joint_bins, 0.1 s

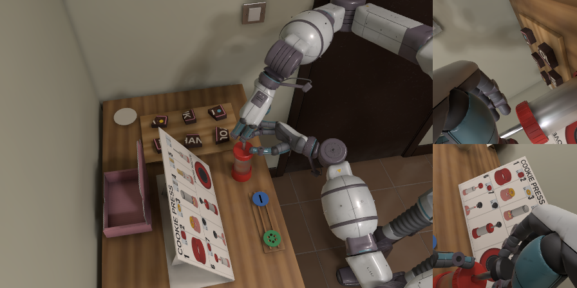R joints 67 71 -47 123 69 -64 -2, 622 -305 1104, 19 -18 -97, 70 72 0, 32, tips 21 31 153, 30 85 154, 6 82 154. L joints 56 7 -79 110 -33 -56 -21, 596 -306 1037, 100 1 -5, 0 100 1, 40, tips 22 -28 153, 30 -88 154, 6 -88 154. Torso joints 525. Base. Camera 845 412 2022, -11 -59 -80, -98 18 0

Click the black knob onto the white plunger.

127 128 128 128 127 129 128 36 128 128 128 128 128 128 128 128 128 129 128 129 126 129 130 128 62 128 128 128 128 128 128 128 128 128 128 128 128 128
